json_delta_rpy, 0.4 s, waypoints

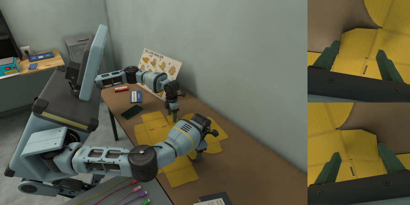R 670 -196 38, 0 8 -100, 15 -99 -8, 71. L 631 89 36, 2 -7 -100, 14 -99 7, 71. Base. Camera 386 -755 783, 12 80 -59, 98 -17 -3

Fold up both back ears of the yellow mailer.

{"right": {"position": {"x": 0.4, "y": -5.1, "z": -4.8}, "rotation": {"roll": 0.7, "pitch": 0.1, "yaw": 0.3}, "grip": 0.64}, "left": {"position": {"x": -1.9, "y": 5.3, "z": -3.8}, "rotation": {"roll": -0.6, "pitch": -0.1, "yaw": -0.2}, "grip": 0.63}, "base": {"forward": 0.5, "left": 0.0, "turn_left": 0.0}}
